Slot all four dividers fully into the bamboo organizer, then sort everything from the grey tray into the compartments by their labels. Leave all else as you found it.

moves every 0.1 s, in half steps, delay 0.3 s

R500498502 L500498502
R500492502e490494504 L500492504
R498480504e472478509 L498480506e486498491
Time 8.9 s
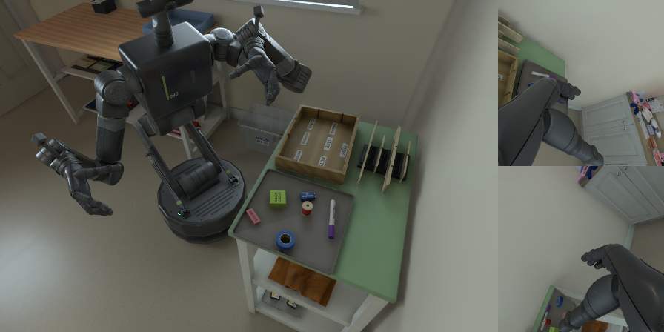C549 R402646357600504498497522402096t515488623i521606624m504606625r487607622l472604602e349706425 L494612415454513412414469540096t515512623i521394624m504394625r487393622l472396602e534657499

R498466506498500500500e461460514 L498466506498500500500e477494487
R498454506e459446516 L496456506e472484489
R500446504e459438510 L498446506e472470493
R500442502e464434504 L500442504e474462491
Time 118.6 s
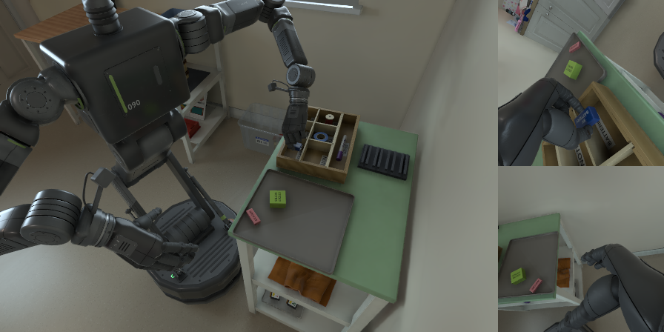C549 R454637321532571563572526435096t515488623i521606624m504606625r487607622l472604602e345622305 L528677426523597488545500589010t515470624i515435625m507455563r490458556l478458551e508595517

L500526500
L498518498
L498510498
L500504500
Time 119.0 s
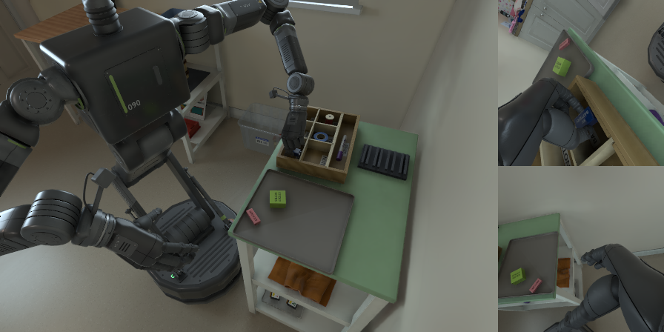C549 R454638320532571563572526435096t515488623i521606624m504606625r487607622l472604602e345622305 L528686428523597488547500588010t515470624i515435625m507455563r490458556l478458551e510596514

hold
hold
Lt501491498i502509498r500499500
L500500500t500497499i500503499
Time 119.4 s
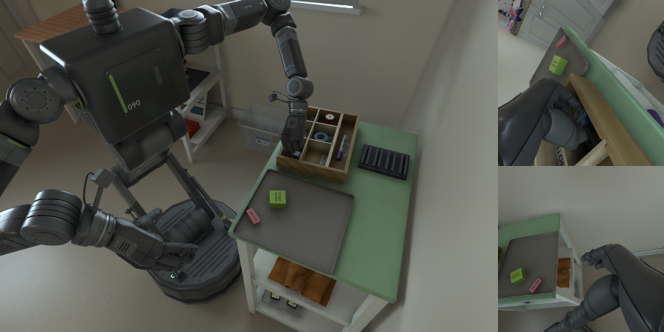C549 R454637320532571563572526435096t515488623i521606624m504606625r487607622l472604602e345622305 L528688427523597488547500588010t515470624i515435625m507455563r490458556l478458551e511596513

L500498500t500501500i500499500r500501500
Lt500501500i500499500r500501500
L502496500t500502500i500498500
L500494500t500502500i500498500
L500488498t500502500i500498500
L500480498t500502500i500499500m500501503r500501502l500501502
L500468498t500502500m500501507r500501504l500501503
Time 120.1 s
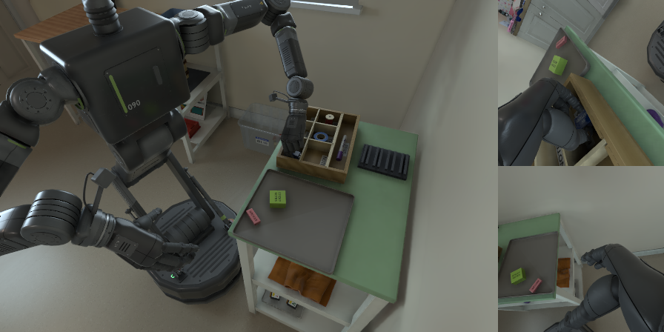C549 R454638320532570563572526435096t515488623i521606624m504606625r487607622l472604602e345622305 L528688428523597488547500588013t515472624i515433625m507455563r490458556l478458551e511596513

L496456494500502500500m500502507l501503504
L489448481500506500500m500500506r500501506l501501505
L480450465500508500500m499499505
L469458442500514500500r500500504l500500503
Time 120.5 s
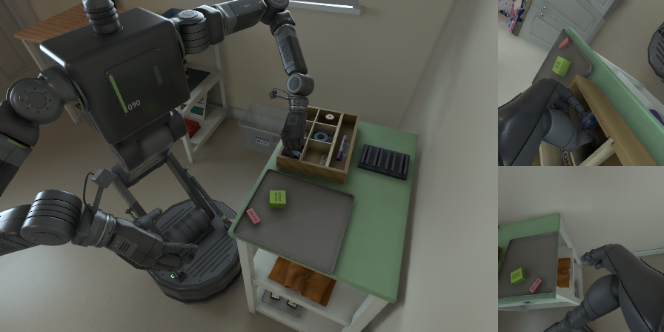C549 R454638320532570563572526435096t515488623i521606624m504606625r487607622l472604602e345622305 L528684428523597488547500588016t515475624i515431625m507456566r490459558l478459553e510596515

L458466422500520500500r500500502
L450476408500524500500m500500501r500500502l500500501
L447482401500524500500l501500501
L443488399500524502500e559492401
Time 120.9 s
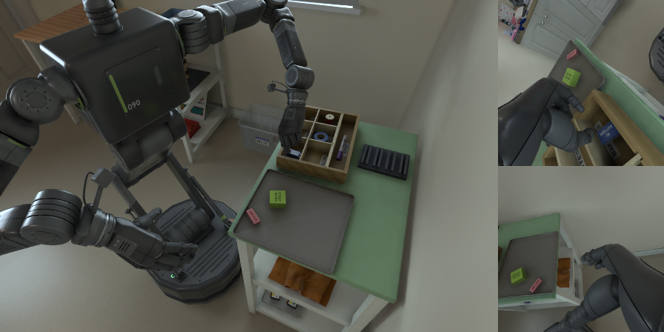C549 R454637321532571563572526435096t515488623i521606624m504606625r487607622l472604602e345622305 L524675421522597486552500585016t515475624i515431625m506456573r490460564l478461558e511595514

L443492399500526502500e555488388
L445496401500526500500
L443500401500524500500
L443502401498524500500
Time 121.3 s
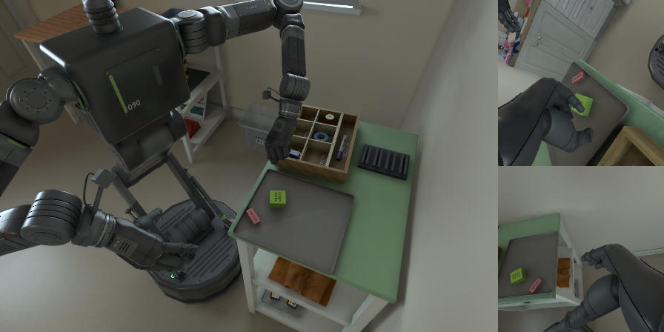C549 R454638320532571563572526435096t515488623i521606624m504606625r487607622l472604602e345622305 L513671401519597483566500575016t515475624i515431625m506457574r490460566l479461559e523594496

L446510405498524500500
L454520418498522500500e505518392
L463528434498518500500e498520412
L474536457498512500500
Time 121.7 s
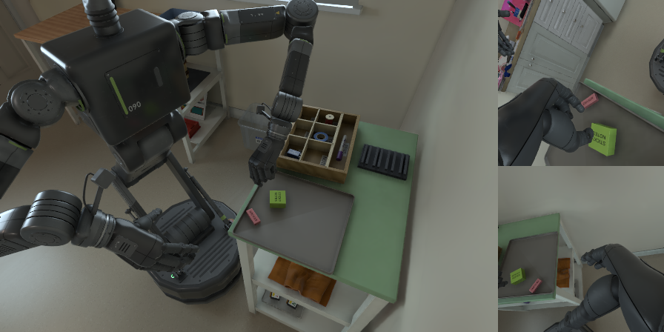C549 R454638320532571563572526435096t515488623i521606624m504606625r487607622l472604602e346623305 L501671380516597481579500562016t515475624i515431625m506457574r490460566l479461559e531594471

L485540477
L494532492498502500500
L498522500
L500510502
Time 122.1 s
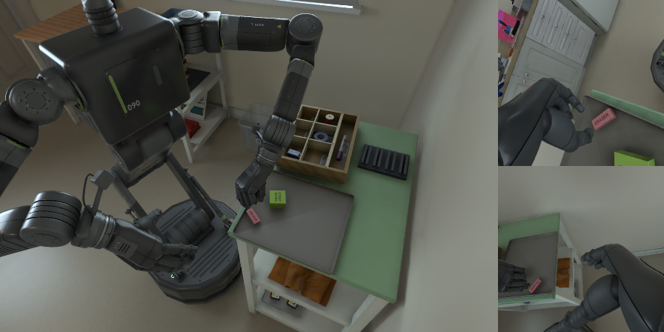C549 R454638320532570563572526435096t515488623i521606624m504606625r487607622l472604602e345622305 L493677365513597478586500551016t515475624i515431625m506457574r490460566l479461559e531598452

L500502502500500500500
hold
hold
hold
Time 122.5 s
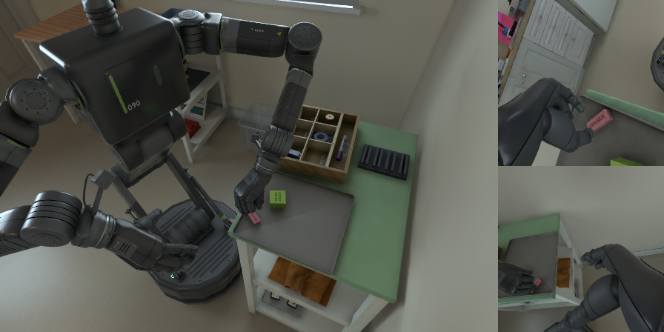C549 R454638320532570563572526435096t515488623i521606624m504606625r487607622l472604602e345622305 L492682363513597478587500550016t515475624i515431625m506457574r490460566l479461559e531602450

hold
L502498504
hold
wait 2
L500506502t500503500i500498500
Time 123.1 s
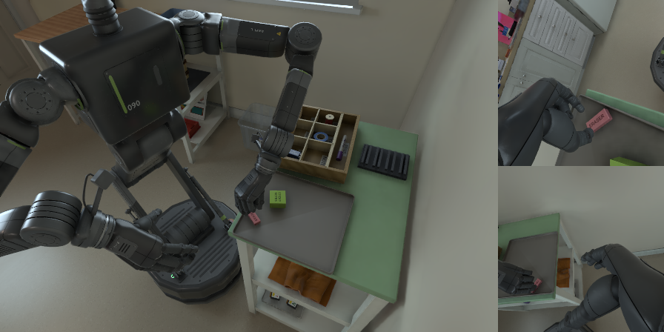C549 R454638320532570563572526435096t515488623i521606624m504606625r487607622l472604602e345622305 L493682364513597478587500550016t515475624i515431625m506457574r490460566l479461559e531602450

L500514502
L500524502
L500530502
L500528502
L500520502
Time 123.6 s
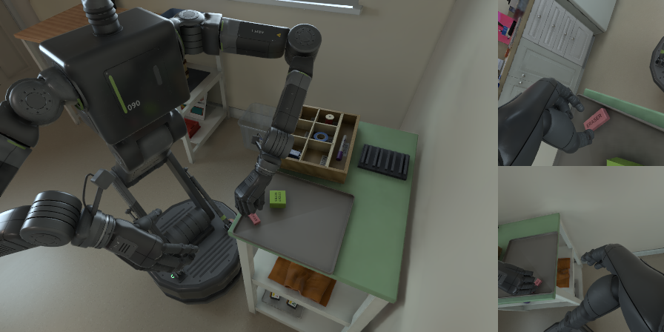C549 R454638320532570563572526435096t515488623i521606624m504606625r487607622l472604602e345622305 L492684364513597478587500550020t515478624i515429625m506456574r490460566l479461559e531603450

L500508502
hold
hold
Lt500497500i500503500
